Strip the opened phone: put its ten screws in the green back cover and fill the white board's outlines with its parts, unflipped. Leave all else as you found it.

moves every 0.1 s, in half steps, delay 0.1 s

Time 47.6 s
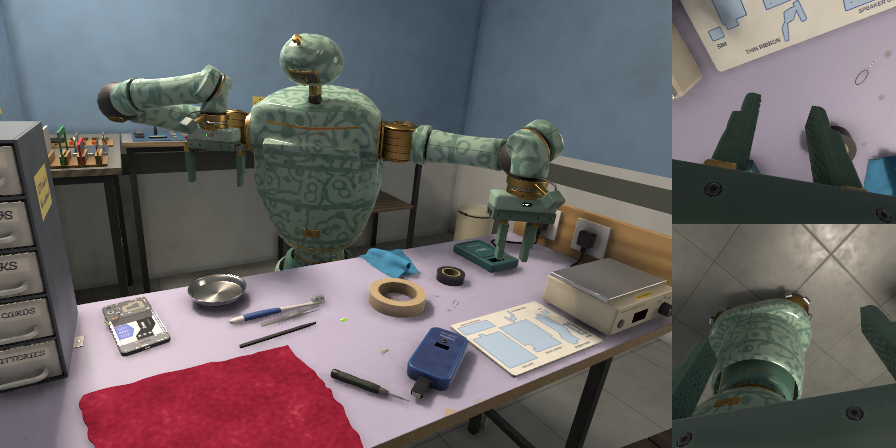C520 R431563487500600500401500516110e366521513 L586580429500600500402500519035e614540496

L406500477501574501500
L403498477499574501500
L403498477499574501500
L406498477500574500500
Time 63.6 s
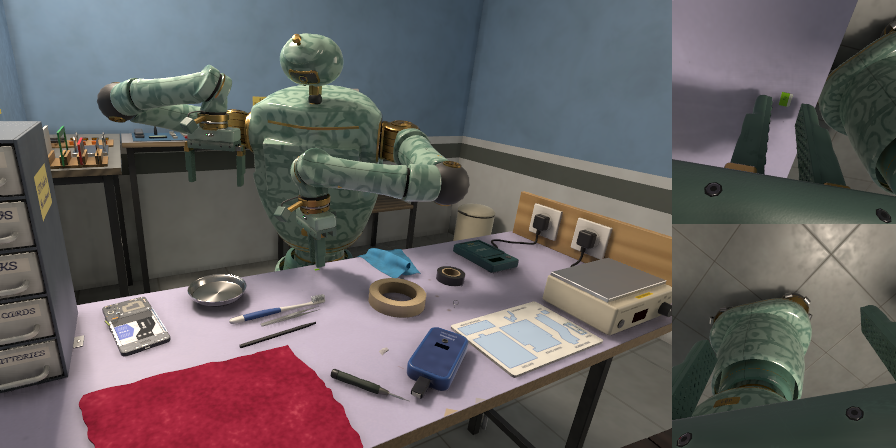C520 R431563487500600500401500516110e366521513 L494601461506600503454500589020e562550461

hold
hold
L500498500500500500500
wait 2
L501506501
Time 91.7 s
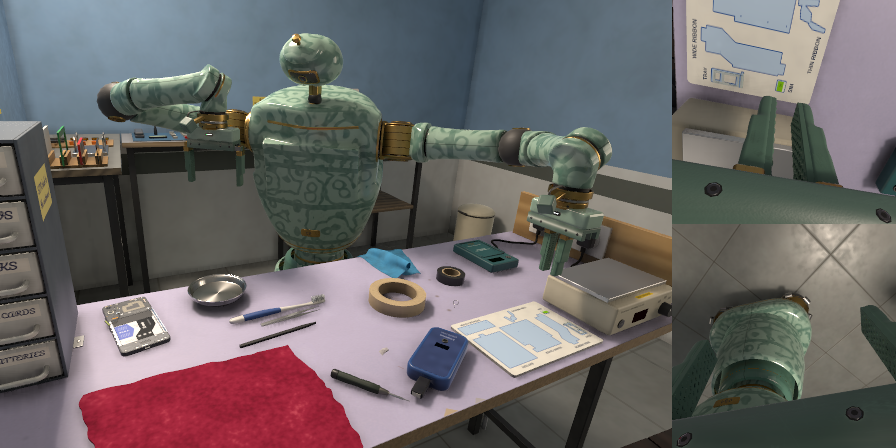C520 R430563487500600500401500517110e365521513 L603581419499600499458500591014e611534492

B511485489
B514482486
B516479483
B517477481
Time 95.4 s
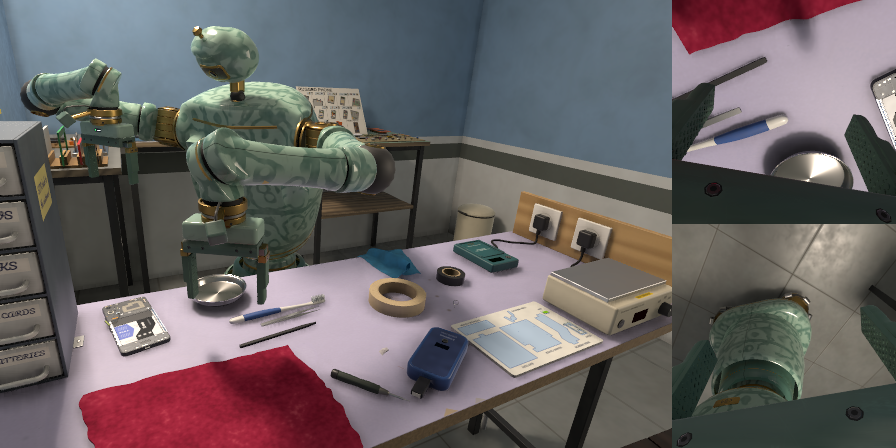C520 R372563483500600500407500536110e313521523 L457586391501600500400501503100e516539434

L396506511499444501500
L396504511500444503500
L402504511500446503500
L422504509500458500500
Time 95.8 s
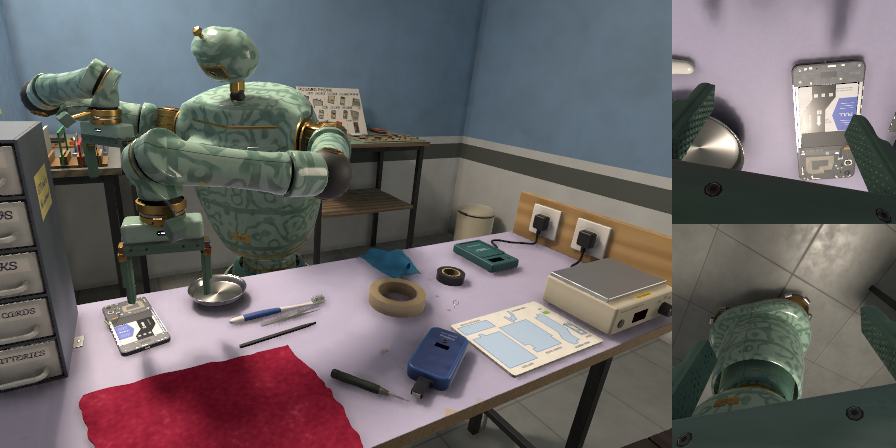C520 R372563483500600500407500536110e313521523 L434587394500600500408500461100e496542431

L446502506500472500500
L473500503499486501500
hold
L500498500
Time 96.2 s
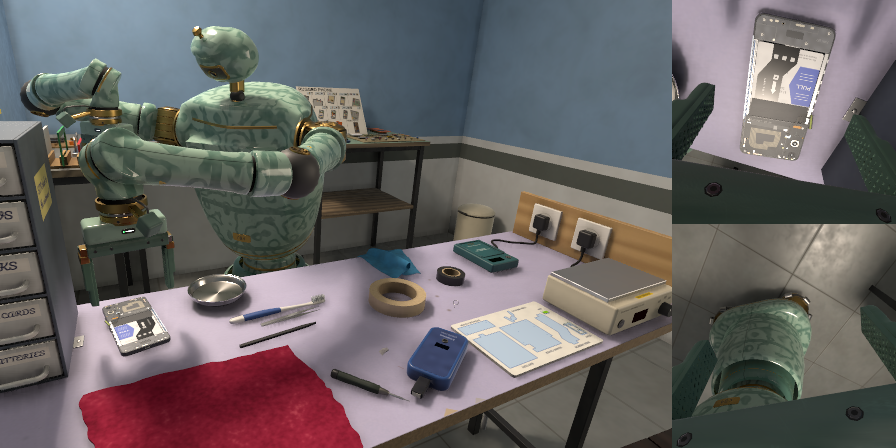C520 R372563483500600500407500536110e313521523 L421588396500600500419500441100e483542432

L501498501500500500500
L500502503500500500494
L500520503500498500500
L500540503
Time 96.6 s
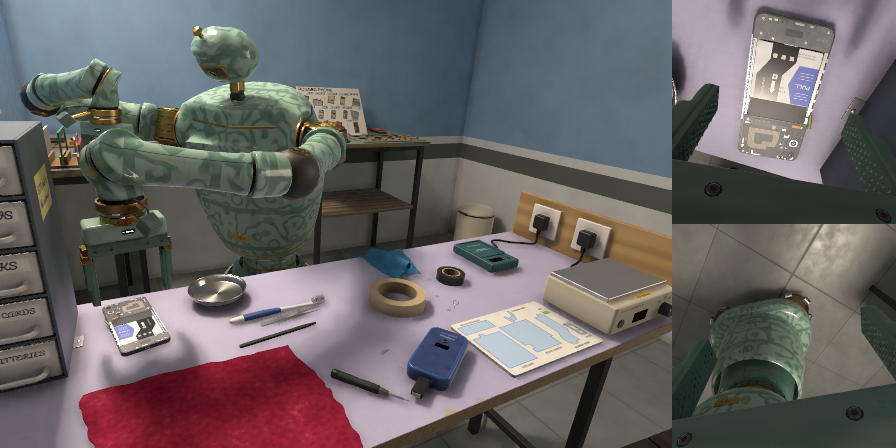C520 R372563484500600500407500536110e313521523 L421588396500600500420500441094e483542432

L499554501500498500500
L499562501499498501500
L498552504499498501500
L500536503
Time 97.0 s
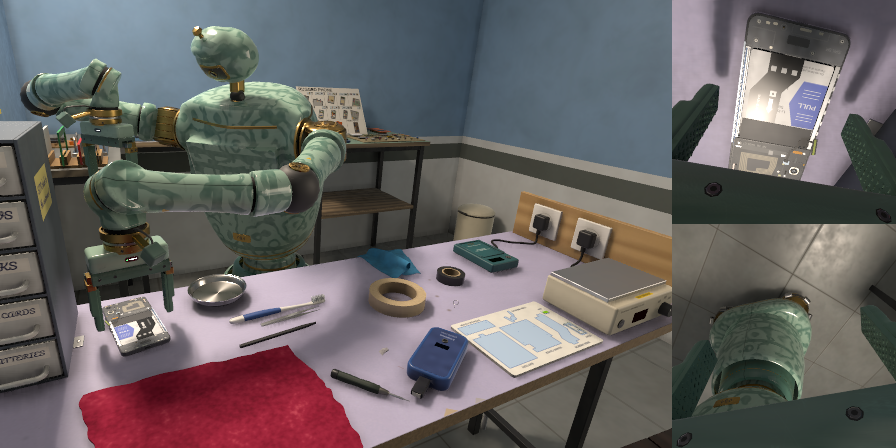C520 R372563483500600500407500536110e313521523 L421601396500600500421500439094e483549433

L501516501
hold
L500498500
hold
hold
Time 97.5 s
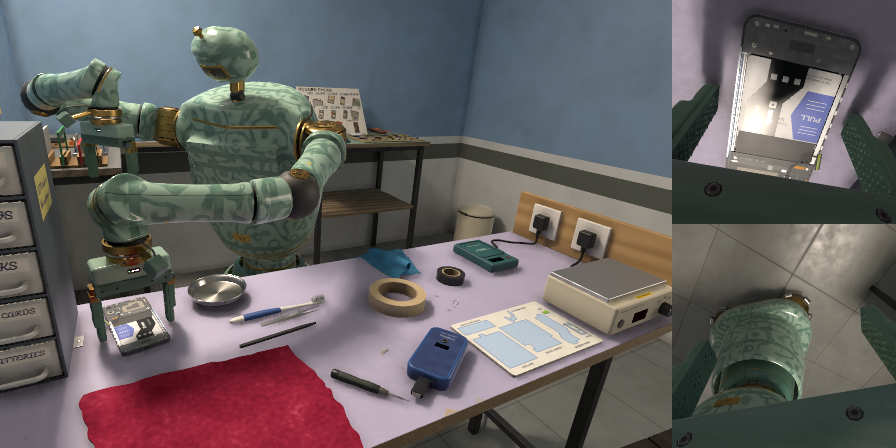C520 R372563483500600500407500536110e313521523 L421604396500600500421500439094e484552433

hold
L501502501
L501506501
L501506501
L500506500
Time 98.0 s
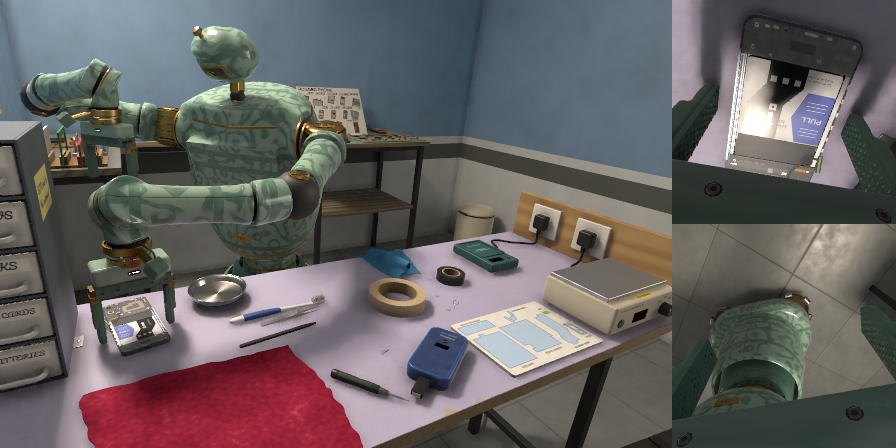C520 R372563483500600500407500536110e313521523 L421605396500600500421500439094e484553433

L500498500
hold
hold
hold
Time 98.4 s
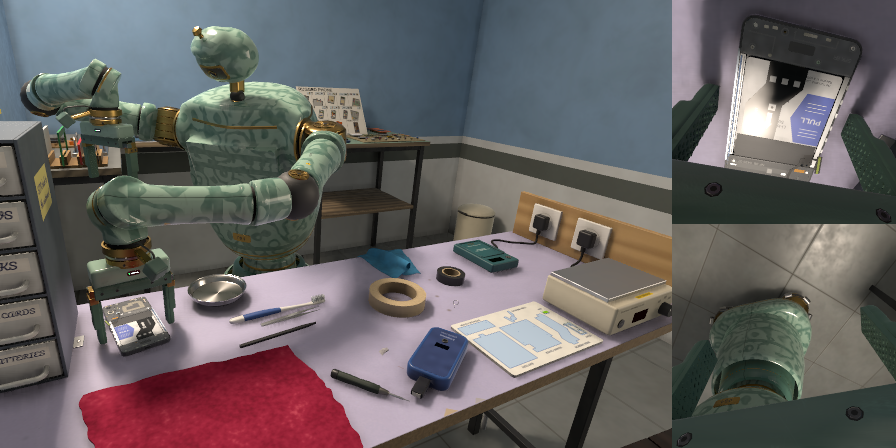C520 R372563483500600500407500536110e313521523 L421605396500600500421500439094e483553433

hold
hold
hold
L501496501
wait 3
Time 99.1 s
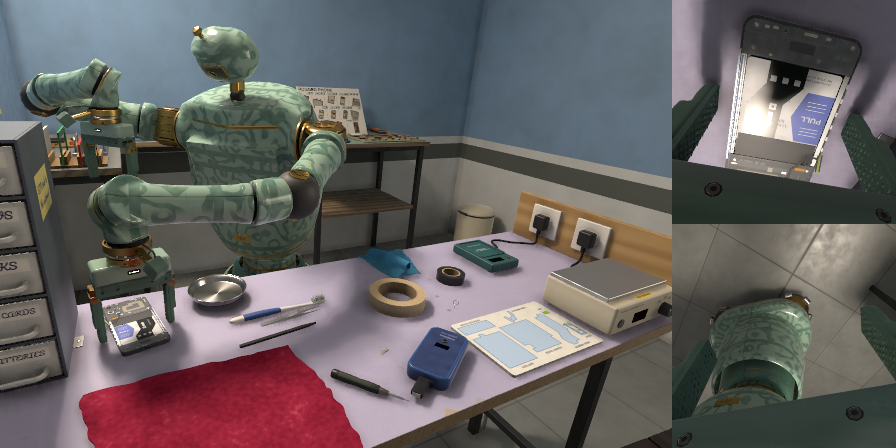C520 R372563483500600500407500536110e313521523 L421605396500600500421500439094e484553433

L499498501500500500497
hold
L501498501500500500497
L501498501
L501498501500500500497
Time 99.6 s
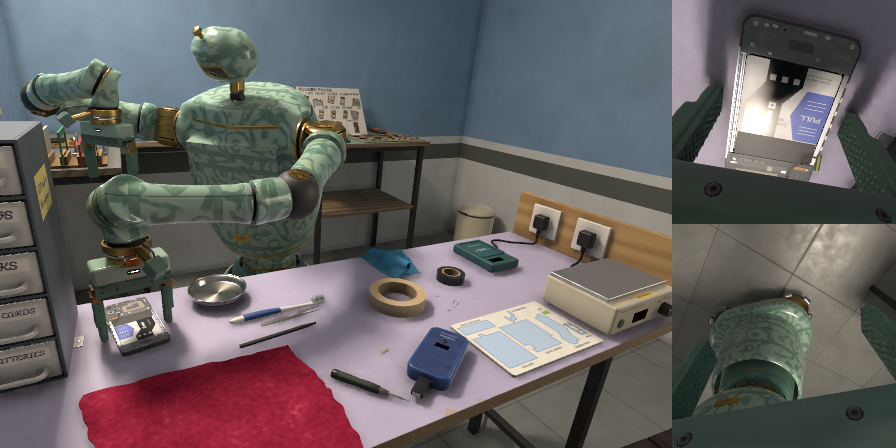C520 R372563483500600500407500536110e313521523 L421605396500600500421500439088e484553433

hold
L500498500500500500497
hold
L500498503500500500497
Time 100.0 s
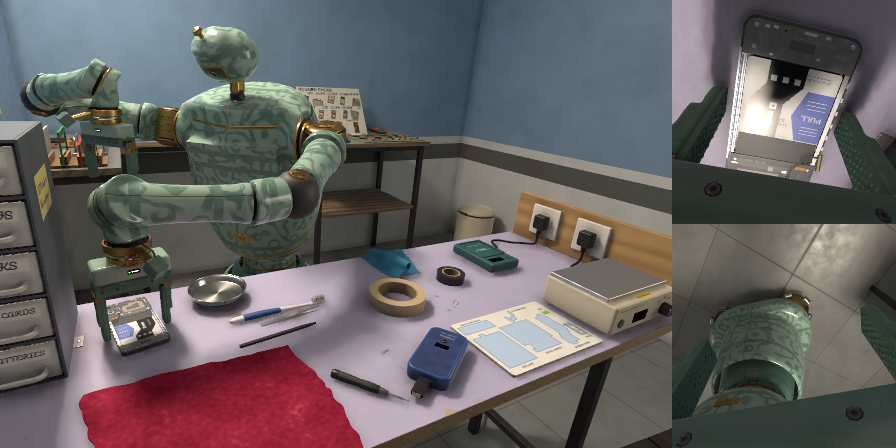C520 R372563483500600500407500536110e313521523 L421605396500600500421500439082e484552433

hold
L501500501500500500497
hold
L500498500500500500497
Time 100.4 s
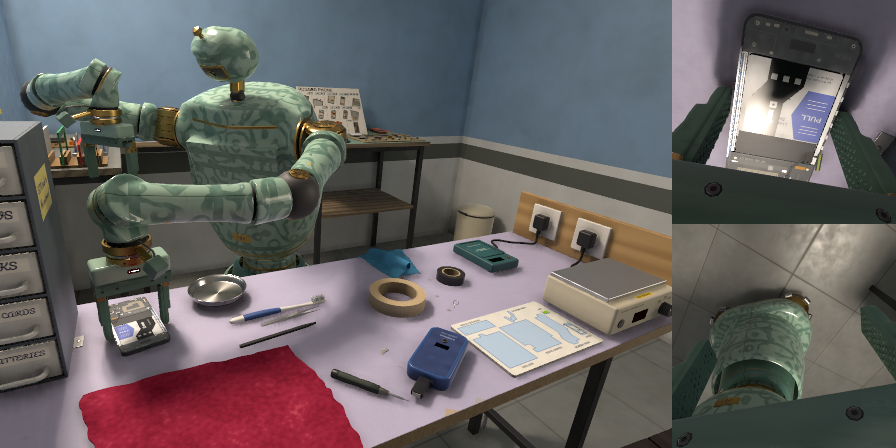C520 R372563483500600500407500536110e313521523 L421605396500600500421500439076e484552433

hold
L500498500500500500497
hold
hold
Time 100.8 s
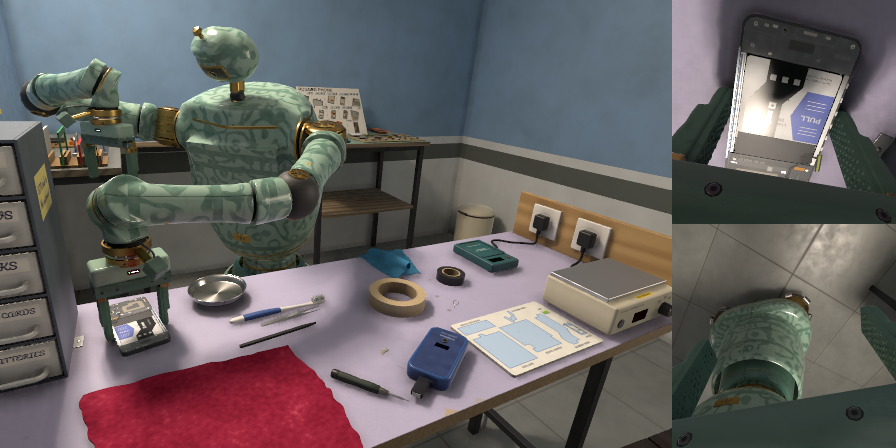C520 R372563483500600500407500536110e313521523 L421605396500600500421500439074e483552433

hold
L505476506500506500500
L512454510500512500500
L522446518500520500500
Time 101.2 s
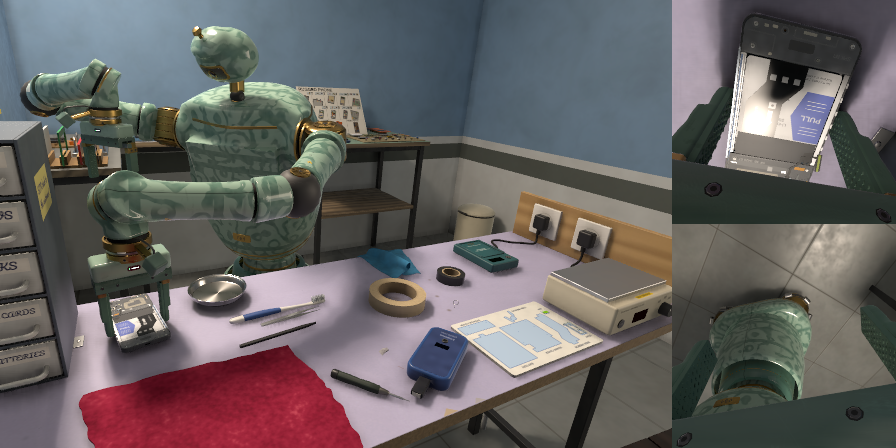C520 R372563483500600500407500536110e313521523 L421601397500600500419500442074e484552433

L530452524500528500500
L538470527500532500500
L542486532500534500500
L542496532500536500500
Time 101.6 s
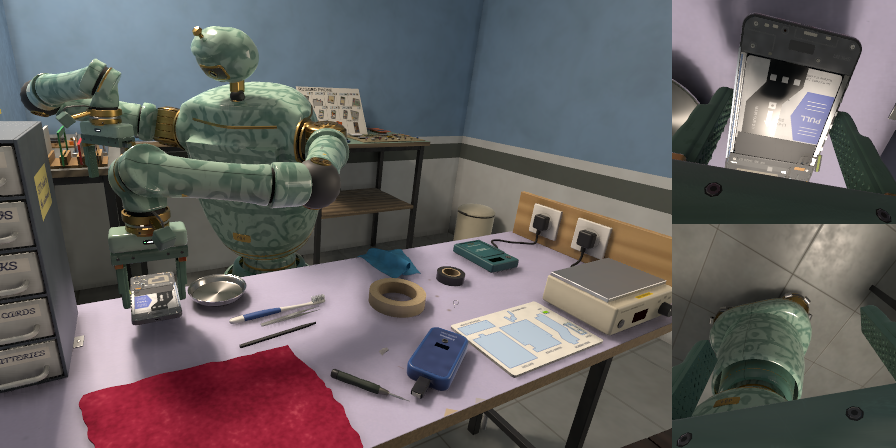C520 R372563483500600500407500536110e313521523 L429594402500600500408500460074e493546431

L544498533501536499500
L545498532501534499500
L542498532500534500500
L542498532500536500500
